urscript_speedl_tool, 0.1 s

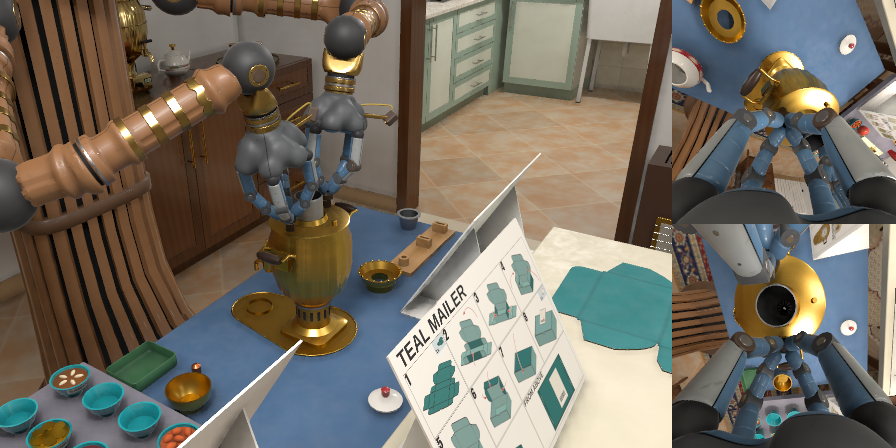R -101 495 1054, 14 97 22, 5 21 -98, 11, tips 0 -15 178, 15 0 178, 1 15 178, -17 -1 179. L -28 494 1166, -15 96 -22, 79 -2 -62, 6, tips 0 14 177, 14 1 177, -3 -12 176, -13 1 177. Base. Camera 1504, -1 45 89, 100 2 0

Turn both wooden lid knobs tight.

speedl(in_tool([0.000, 0.000, 0.000, 0.00, -0.02, 1.78]), a=5) # right
rq_move(240) # right
set_thumb([0.000, 0.000, 0.000]) # right
set_index([0.000, 0.000, 0.000]) # right
set_middle([0.000, 0.000, 0.000]) # right
set_ring([0.000, 0.000, 0.000]) # right
speedl(in_tool([0.002, -0.004, -0.003, 0.01, -0.05, 1.77]), a=5) # left
rq_move(253) # left
set_thumb([0.000, 0.000, 0.000]) # left
set_index([0.000, 0.000, 0.000]) # left
set_middle([0.000, 0.000, 0.000]) # left
set_ring([0.000, 0.000, 0.000]) # left
set_base([0.000, 0.000, 0.00])
